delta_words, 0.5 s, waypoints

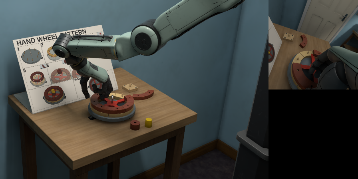R -111 770 1459, -5 99 12, 98 2 21, 38, tips 19 27 148, 31 85 150, 8 84 150, -13 48 80. Base. Camera 854, 3 45 89, 100 -6 0

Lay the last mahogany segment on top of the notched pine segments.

R right 26 up 23 away 18 tipaway 9 ccw 13 tipright 2 open 1t500499500i500500500m500500500r500500500 B500500500
